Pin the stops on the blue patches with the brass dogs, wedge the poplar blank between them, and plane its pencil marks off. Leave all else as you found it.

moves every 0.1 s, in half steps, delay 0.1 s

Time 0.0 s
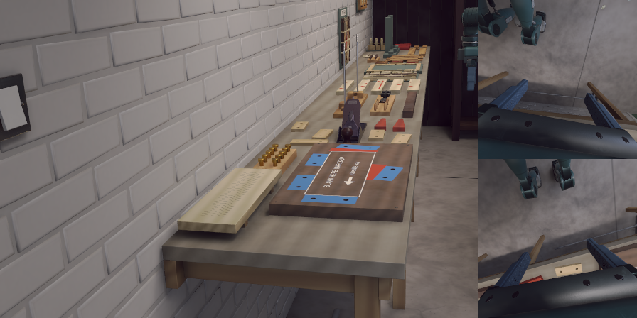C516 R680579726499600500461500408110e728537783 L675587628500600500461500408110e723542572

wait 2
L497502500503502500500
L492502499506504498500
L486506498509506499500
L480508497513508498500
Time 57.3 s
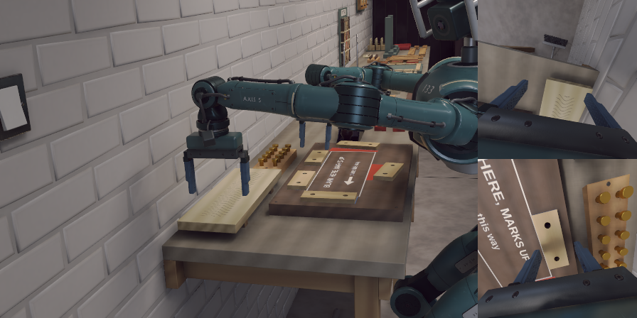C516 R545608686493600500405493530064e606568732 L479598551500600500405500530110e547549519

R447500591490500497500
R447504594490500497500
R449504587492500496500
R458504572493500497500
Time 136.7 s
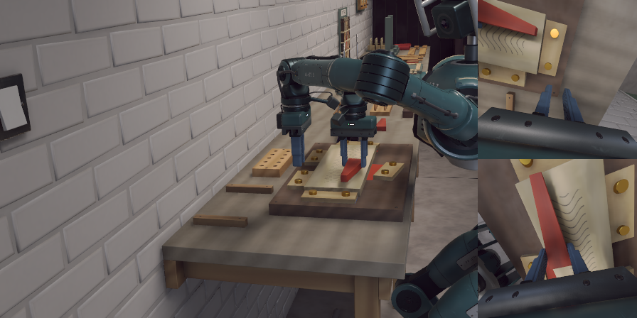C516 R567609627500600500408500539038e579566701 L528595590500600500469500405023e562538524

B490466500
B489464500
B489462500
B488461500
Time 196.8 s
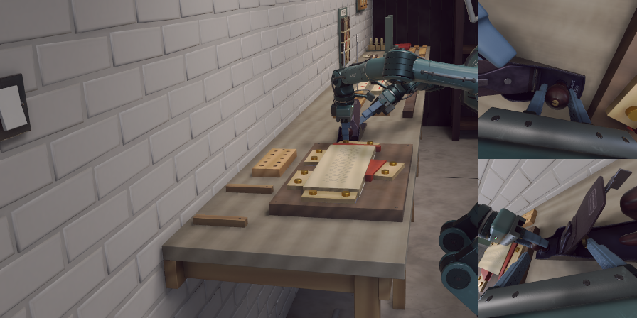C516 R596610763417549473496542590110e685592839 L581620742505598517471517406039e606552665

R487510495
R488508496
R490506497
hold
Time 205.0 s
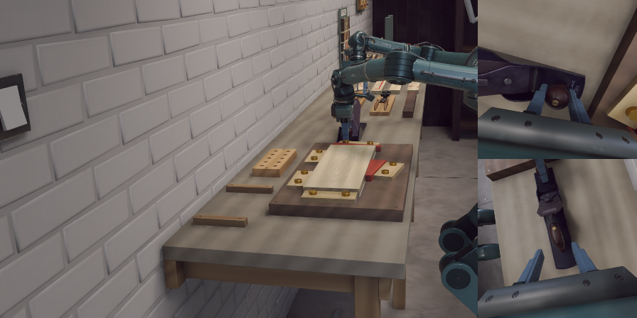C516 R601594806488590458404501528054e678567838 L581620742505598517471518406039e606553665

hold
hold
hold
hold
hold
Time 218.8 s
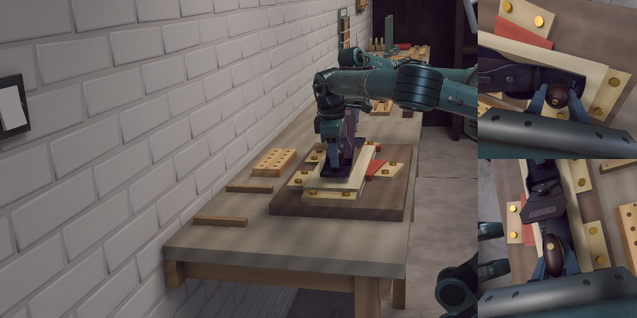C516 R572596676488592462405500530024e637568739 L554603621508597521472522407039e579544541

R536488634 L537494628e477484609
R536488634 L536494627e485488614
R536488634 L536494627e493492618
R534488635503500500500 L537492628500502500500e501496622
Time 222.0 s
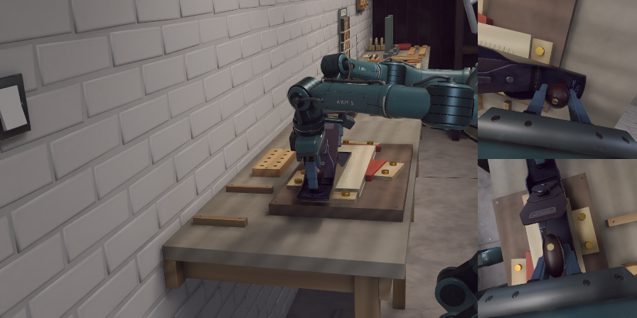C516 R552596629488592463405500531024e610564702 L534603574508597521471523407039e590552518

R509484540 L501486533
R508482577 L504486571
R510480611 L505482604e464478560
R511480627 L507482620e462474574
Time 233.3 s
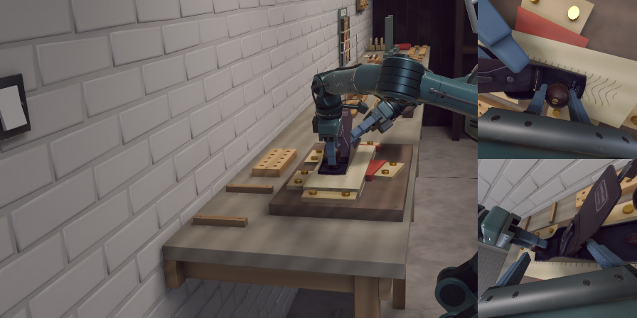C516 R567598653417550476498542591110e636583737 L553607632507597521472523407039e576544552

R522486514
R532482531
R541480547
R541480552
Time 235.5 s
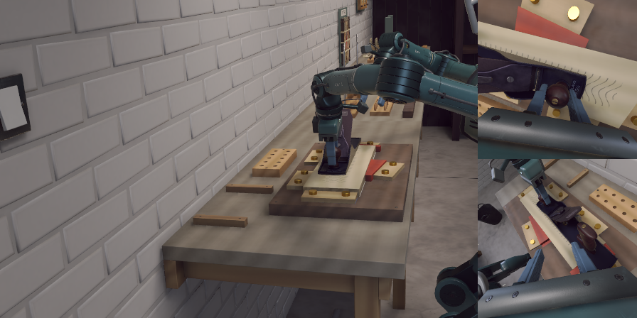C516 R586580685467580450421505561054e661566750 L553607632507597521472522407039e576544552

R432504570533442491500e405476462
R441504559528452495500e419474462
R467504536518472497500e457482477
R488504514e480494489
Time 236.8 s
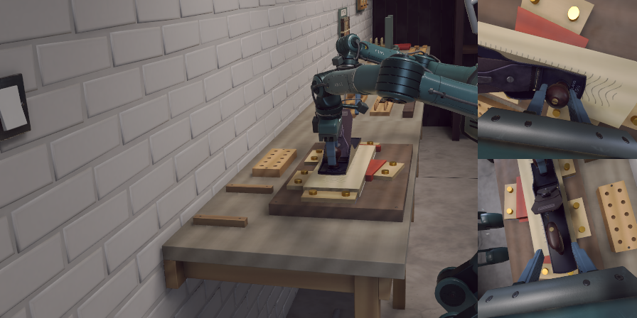C516 R572593692487591460405500530054e643568743 L553607632507597521472522407039e576544552

R494556475
R496528488
R499508496
hold
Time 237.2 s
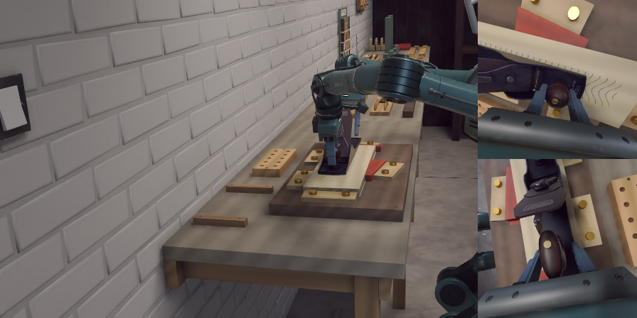C516 R571603687488591460404500529054e643572743 L553607632507597521472522407039e576544552

hold
R500498500500500500460
R500498500500500500460
R500500500500500500460
R502500499500500500460
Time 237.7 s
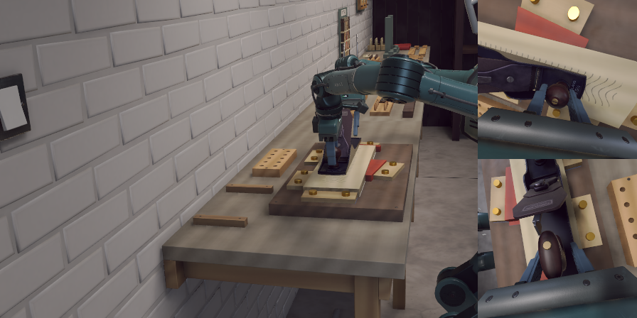C516 R571603687488591460404500529041e642572742 L553607632507597521472522407039e576544552

R502500499500500500463
hold
hold
hold
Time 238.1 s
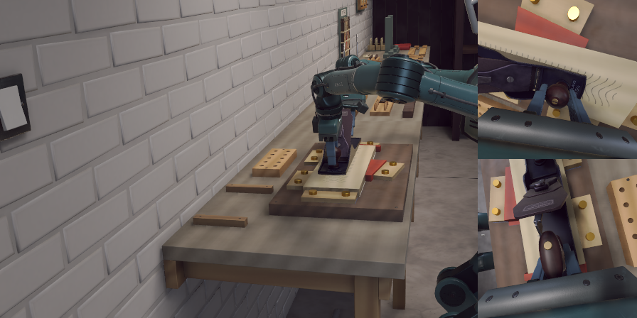C516 R571603687487591460404499529024e643572743 L553607632507597521472522407039e576544552

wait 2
R501488502499500498500 L500482497497500500500
R503476505498502501500 L500470500
R510468525 L507462520500500500500
R516460547 L516460540
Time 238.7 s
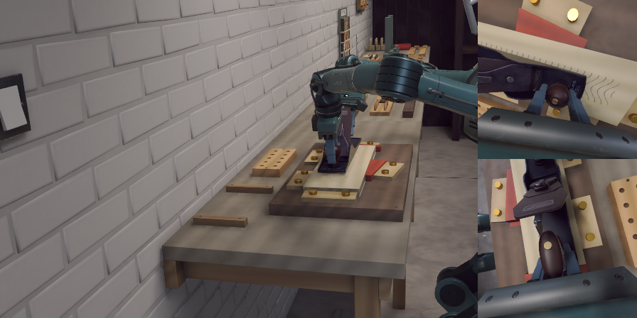C516 R571602688487590458405500530024e644572743 L553604633508598520472521407039e576543553

R519462558 L520466552e500480542
R518460556 L516472547e500482542
R513468535 L512480528e501490526
R508476514503502500500 Le501496509
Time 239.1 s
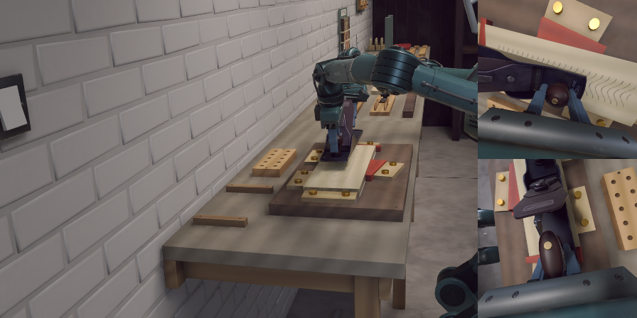C516 R575598698487590459404499530024e649570746 L556600643508597521472523407039e576540561

hold
L499490496
hold
hold
R501500502 L499508496500500500500
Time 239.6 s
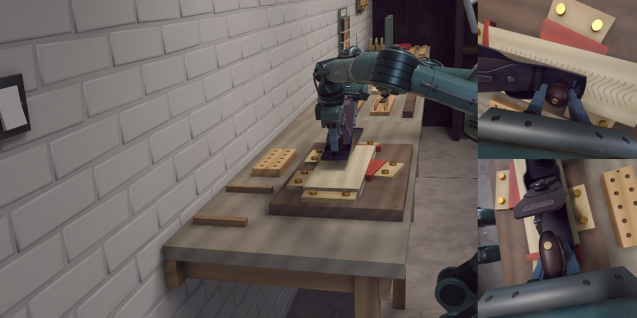C516 R575598698487590459405500530024e649570746 L556601643508597521472523407039e576540561

R501516502502502499500 L499526496502500499500
R502522503 L499530496
R502514503 L500516497
R502500503 L500502497
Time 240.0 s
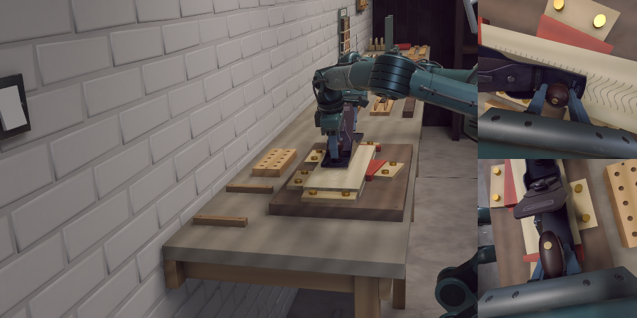C516 R575603698487591460405500530024e650572746 L556607643509597522472524407039e575544561

hold
hold
R508490526 L507494520e501494522
R516484554 L516490547502498499500e500494542
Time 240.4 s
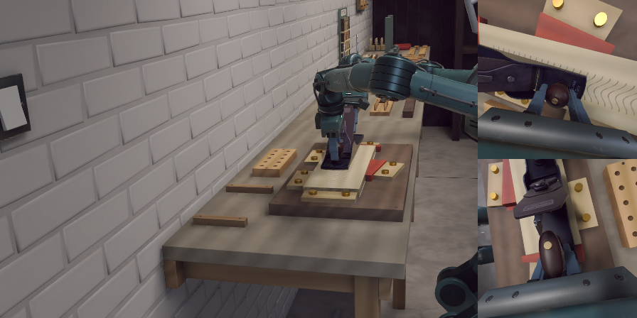C516 R575603698486591460405499530024e651572747 L556607643509597522471524407039e575544562

R527476586502500499500 L527484579e501494568
R535470605 L534480596e506496584
R538470613503502500500 L538478605503500500500e510498598
R539474617 L540484609e517502601
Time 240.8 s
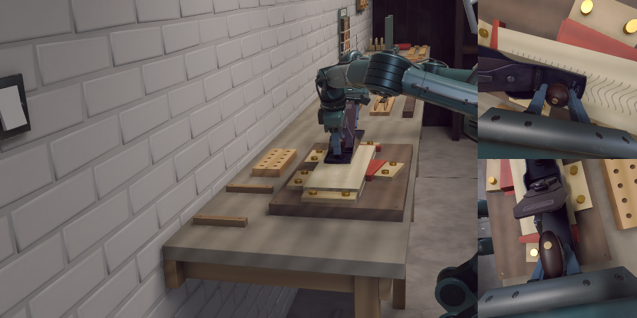C516 R581601719487591460404500530024e660571750 L562605664509597523472524407039e576543579

R537478618 L539486610502500499500e525506605
R536480614 L538488605e531512603
R533482599503504500500 L532490590e534516589
R527486579 L528496571503502500500e530516570
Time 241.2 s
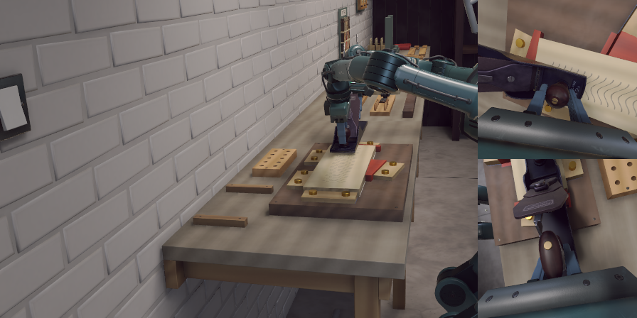C516 R588601739488591460404500529024e667570752 L569605684510597523473525407039e582546601

R514496544504504499500 L515510536504502499500e513516532
R504502509506504498500 L504520502507502500500e491514494
R486502456506504498500 L484518450e471500445
R470498406 L468518400504500499500e454490397
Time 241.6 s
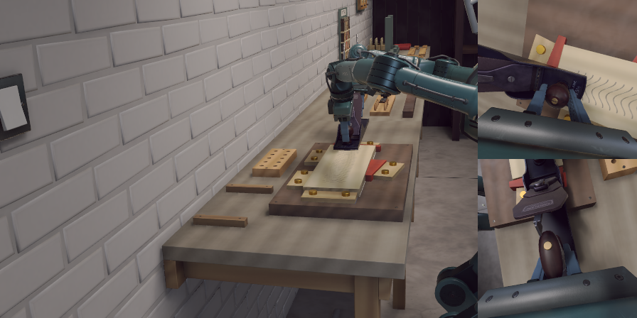C516 R591602746487592462404499530024e668571752 L571607691509596526472527408039e582548602

R452498355 L450518349e449486359
R444496327503502498500 L442518321499500498500e460490337
R439498310499500498500 L437516304494500499500e478492334
R442502314496500501500 L440516307492498499500e495502344
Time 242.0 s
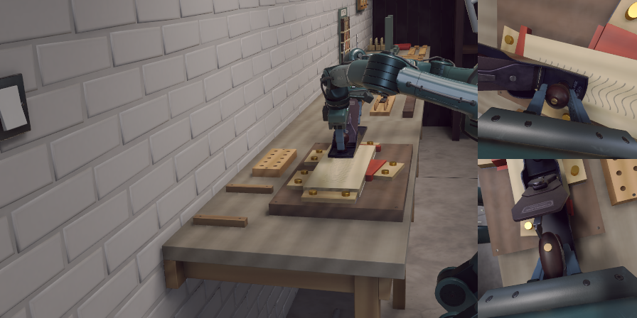C516 R581603716487592464405499531024e656572749 L561607662509595528471530409039e574544570

R443504315493500500500 L440514307488498501500e511504353
R442506314491500501500 L439512306488498501500e522510362
R443510315490500503500 L438510309488498501500e533512374
R443512315488498504500 L437506307488498501500e542518382
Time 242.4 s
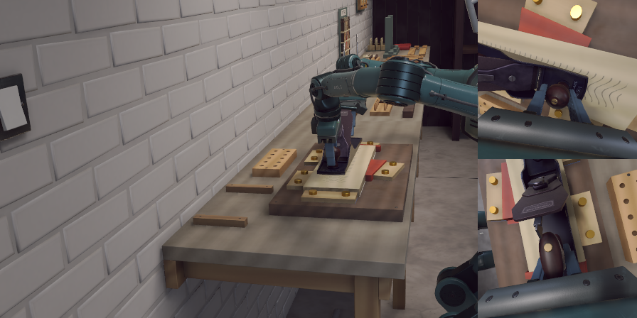C516 R568603678487592464405499531024e633571736 L549607624509596525472527408039e579546540

R444512317487498502500e405506401 L438502309490498503500e545524394
R445512321488498504500e413504390 L439498313490498503500e545520412
R454510349490498503500e433506398 L447494339e538514436
R465502385e453504416 L458486375e529510458
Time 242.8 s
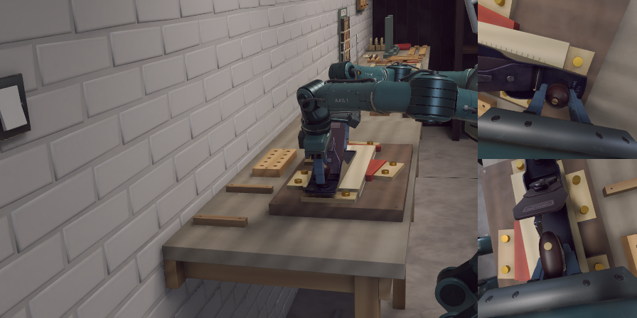C516 R557603641486591460405499531024e614569713 L538607587509597522471524407039e587551522

R479478436496498501500e474488445 L475472427497498502500e518500477
R494456477502498499500e488472469 L487456468503498500500e510492490
R502452506e496472488 L499458496e503492498
Re499480496 L500472500e502494499
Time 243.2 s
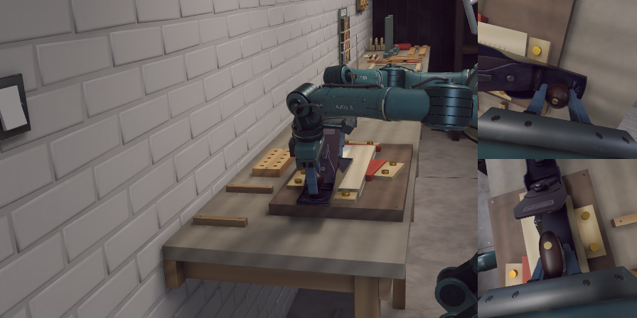C516 R552600628486590460405500532024e610566704 L534604574510597522471524407039e590551519

R503484508 Le502498499
hold
R507484517 L503486505501498502500
R520484552 L519488541e495488511
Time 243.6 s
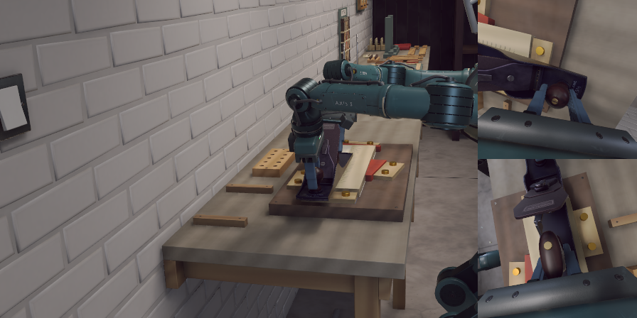C516 R553599628486591460405500532024e610565704 L534603574510597523471524407039e590551519

R536486592 L533488582e486482525
R546486624502498499500 L545488612e477476541
R551484635 L551488623e473476551
R554486636 L552492625e470478561
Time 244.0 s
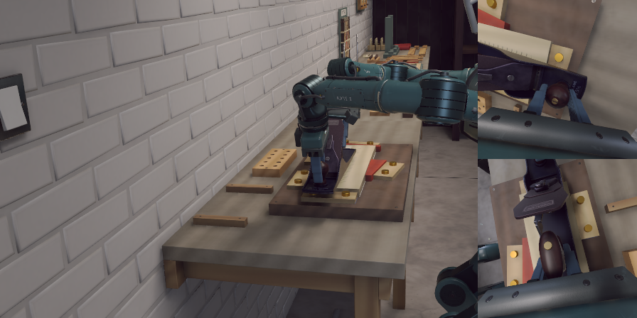C516 R559599646486591460405499531024e620568722 L541603592509597523473525407039e586548526

R553486634 L551492623e468478569
R553486634 L552490622e469476578
R553488634 L553490624500502500500e472476586
R553488634 L553492624e475478593
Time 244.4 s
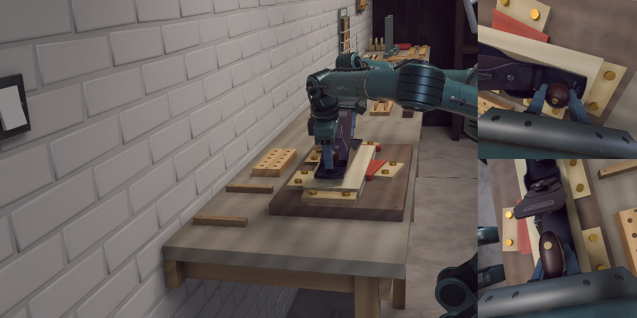C516 R570599673486591460405500531024e638570739 L551603618509597523473524407039e579543542

R551488635 L553492624e480480600
R551486635 L553492624e485486604
R551486635 L555492623e493488608
R552488632 L554492621e500492610
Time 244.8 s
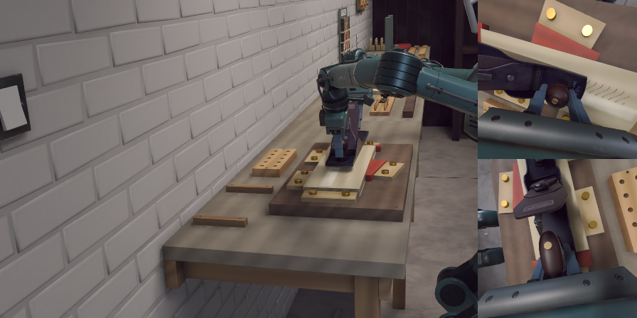C516 R580600699487591460405500530024e656571749 L561604645509597523474525407039e576540563

R552488632 L555492623502504499500e508496615
R551486635 L555492623e516502619
R550486633503502500500 L554492621e523508616
R550488626503502500500 L552494615e530514611
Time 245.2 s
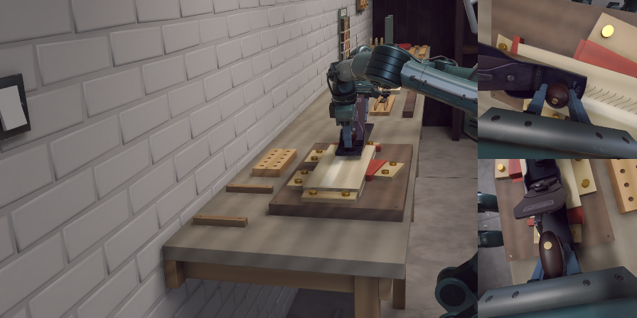C516 R590600726487591460405500530024e671571753 L571604671509597523474525407039e579541588

R544492611 L546498600e533518599
R530500574506502498500 L532512563504504499500e518520561
R511508526509502499500 L513524515507504500500e497516510
R487504460 L488520452507504500500e475500451
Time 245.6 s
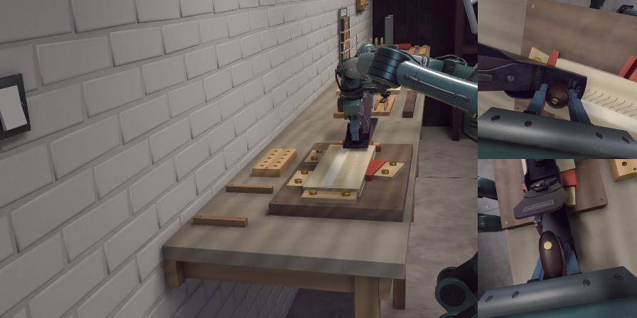C516 R598602744488591461404499529024e676571753 L579607690510596525474527407039e583545601

R470500409507504495500 L468516400e462494405
R452496360505502497500 L451516351502502499500e458490361
R445496333503502498500 L443516322e467494342
R442498314500502500500 L439514306496500501500e483498333
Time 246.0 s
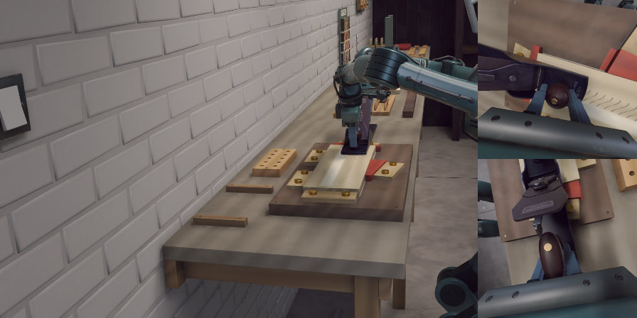C516 R591603723488592463405499530024e667572752 L572607669510596528472529409039e576542576

R442502314497500500500 L437514304491498501500e500504338
R441504316494500502500 L439512306488498501500e516512346
R442508318491500501500 L440510307488498501500e532514358
R443510315490500503500 L437508304488498501500e543520364
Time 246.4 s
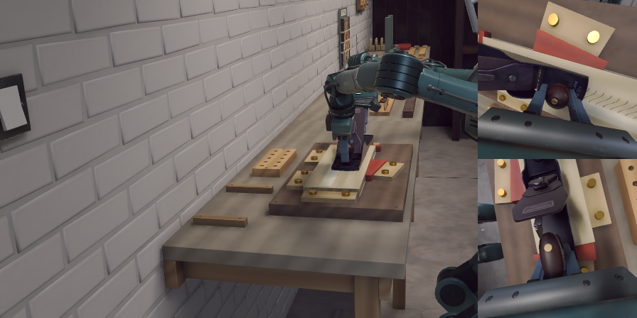C516 R579603686487592463405499531024e643572743 L560607631509596526472528408039e579543543

R443512315490500503500 L437506304488498501500e549524379
R443512315488500504500 L436502305487498502500e555528390
R445512321488498504500 L439496310488498504500e554526410
R453510350490498503500 L446492337e547524432
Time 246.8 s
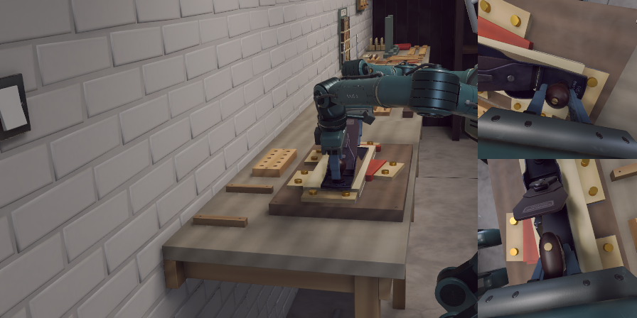C516 R567603647486591461405499531024e620570721 L548607593509597522471524407039e590549519

R465504385 L458486375e535516456
R479480436497498500500 L474472425497498500500e522506475
R494456477502498499500 L487456465503498500500e512496489
R502454506 L497458492e505494497
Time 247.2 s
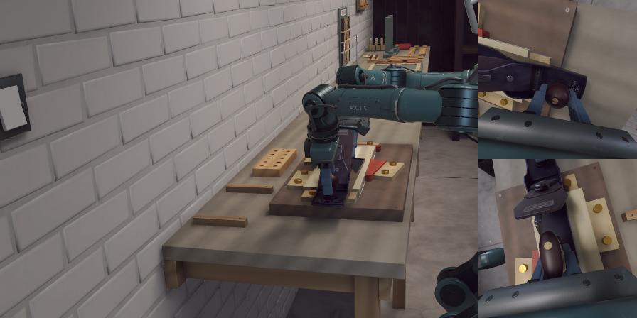C516 R560602626486590459405500532024e611568707 L541606572510597522472523407039e595552513

R505468511504498499500 L500472497501498502500e503496498
Le502496499
hold
hold
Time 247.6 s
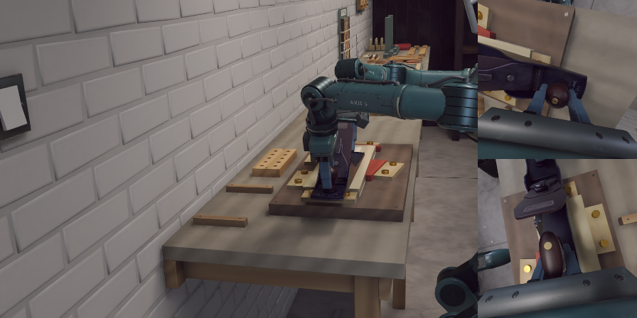C516 R560599626486591460405500532024e611566707 L541603572510597523472525407039e595552513

R500486549 L497486537
R498484590 L494484578e465476547
R494480627 L492480613e454466570
R495478636 L493480625e450470582
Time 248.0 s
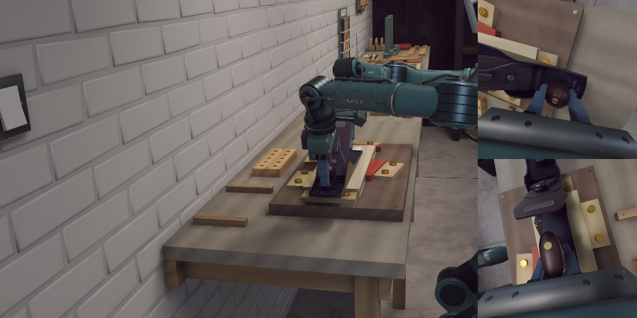C516 R559598637486590459405500531024e616567715 L540602582510597523472524407039e589548521

R494478641503498500500 L492480631e451472593
R494480641 L492480631e454476601
R493478639 L494480629e460480607
R495478638502500499500 L494480629e466484612
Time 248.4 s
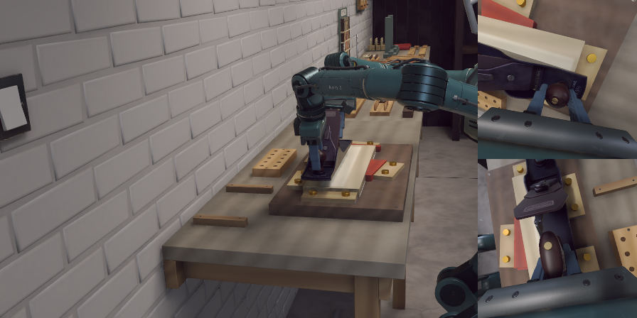C516 R557597664486590459405499531024e625568728 L539600609509597522473524407039e579543542

R495478638 L494480629e473490617
R494478637 L494480629e479496625
R496480626 L496480616e487502617
R498480604 L498482597500504500500e497506603
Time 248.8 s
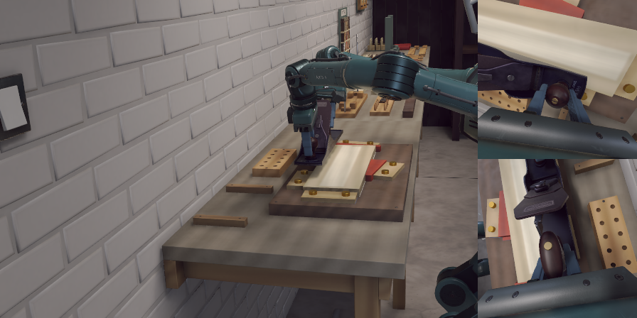C516 R555595694487590459405500530024e632568735 L536598640509597522474524406039e575543566

R501482563 L499484554e501504563
L500486517e503498522
Le501496502
R503486500
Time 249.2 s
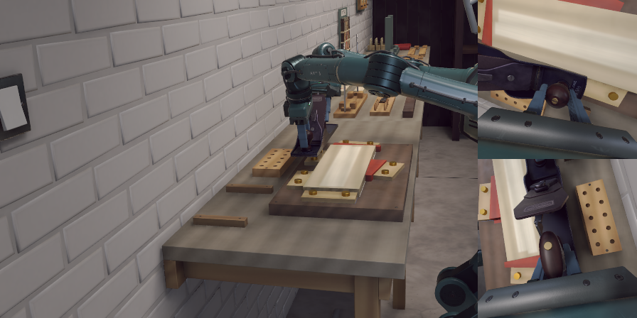C516 R555594702487590459405500530024e633567736 L536597647509597522473524407039e575544574

L504488495
hold
hold
hold
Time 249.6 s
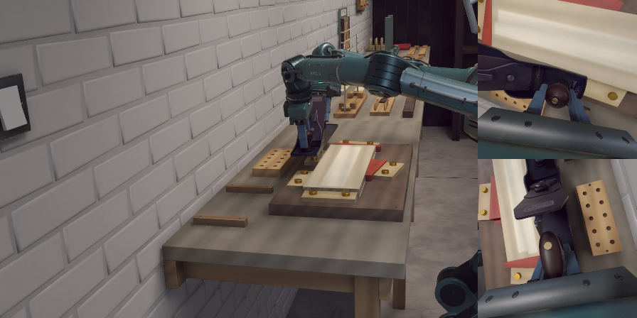C516 R555594702487590459405500530024e633567736 L536597647509597522473524407039e575544574

B500499500
B500497500
B500494500
B500490500
B499486500
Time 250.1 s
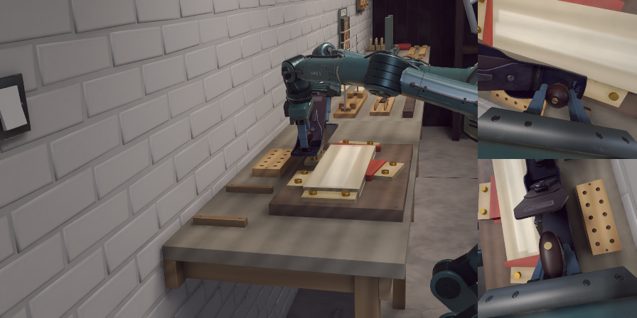C516 R556594704487590459405500530024e634567738 L537597649509597522473524407039e575544576

B499483500
B499480500
B500477500
B500474500
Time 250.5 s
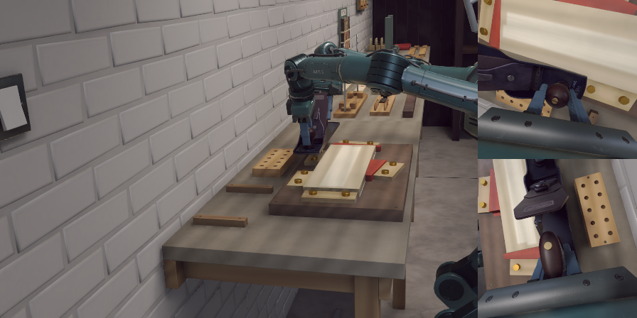C516 R558594710487590459405500530024e636567745 L539597656509597522473524407039e578544584

B499472500
B499469500
B499467500
B499465500
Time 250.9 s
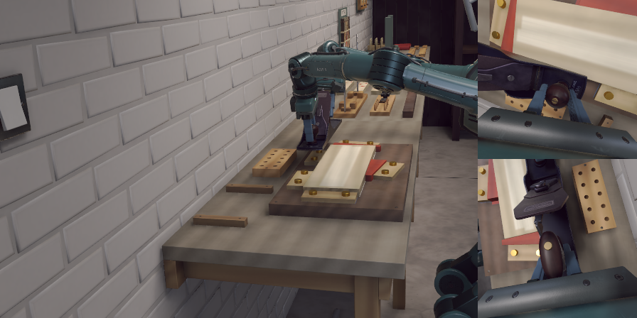C516 R563594724487590459405500530024e641567757 L544597669509597522473524407039e582544596

B499463500
B499462500
B499461500
B499461500
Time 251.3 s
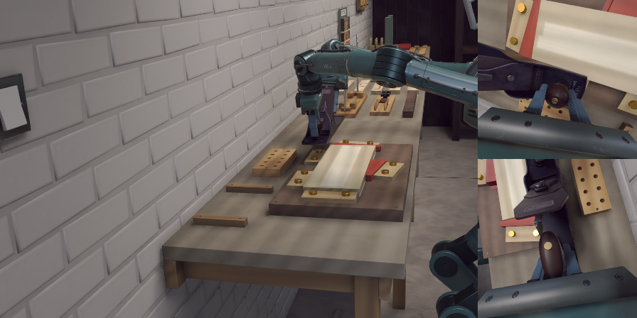C516 R567594737487590459405500530024e646567772 L548597682509597522473524407039e588544611

B499460500
B499459500
B499459500
B499460500
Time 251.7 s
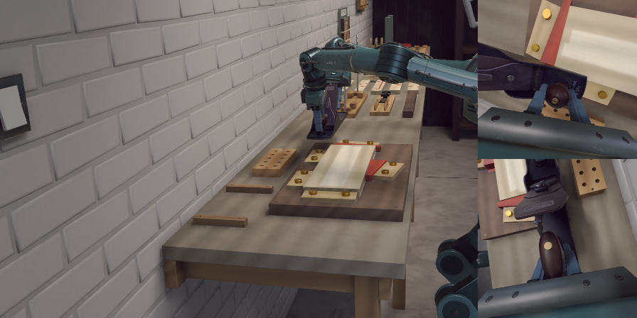C516 R573594753487590459405500530024e652567789 L554597698509597522473524407039e593544627

B499461500
B499462500
B499462500
B499464500
